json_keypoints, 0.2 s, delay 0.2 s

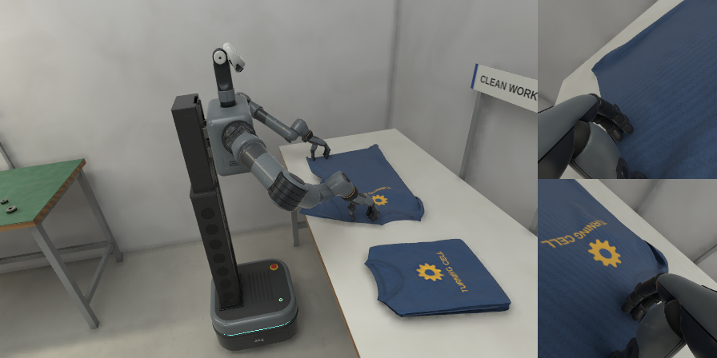R 511 -242 818, 0 1 -100, 100 4 0, 52, tips 17 12 124, 27 81 124, 6 81 125, -16 81 121. L 496 320 818, 0 0 -100, -100 -3 0, 52, tips 17 -12 124, 27 -81 125, 6 -81 125, -16 -81 121. Base. Camera 75 -1249 1655, 7 86 -51, 98 -14 -11
{"right": {"points": [511.1, -243.2, 937.9, 474.6, -243.5, 817.9, 546.8, -240.5, 817.8], "thumb": [16.5, 12.4, 123.6], "index": [26.7, 81.0, 124.3], "middle": [5.6, 81.2, 124.6], "ring": [-15.7, 81.3, 121.3]}, "left": {"points": [495.5, 320.5, 937.8, 459.7, 318.8, 817.7, 532.1, 320.9, 817.9], "thumb": [17.0, -12.2, 124.0], "index": [26.7, -81.2, 124.9], "middle": [5.6, -81.0, 124.5], "ring": [-15.6, -81.1, 120.9]}, "base": [0.0, 0.0, 0.000]}

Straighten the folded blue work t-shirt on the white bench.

{"right": {"points": [513.2, -243.2, 936.7, 486.3, -243.2, 816.2, 543.6, -240.9, 817.1], "thumb": [16.5, 20.6, 123.6], "index": [26.4, 73.6, 124.3], "middle": [5.6, 73.0, 124.6], "ring": [-14.3, 71.8, 121.4]}, "left": {"points": [497.7, 320.2, 936.0, 470.8, 319.8, 815.4, 529.5, 321.5, 816.6], "thumb": [16.7, -18.9, 124.0], "index": [26.4, -72.9, 124.9], "middle": [5.6, -72.6, 124.5], "ring": [-15.3, -72.5, 121.0]}}
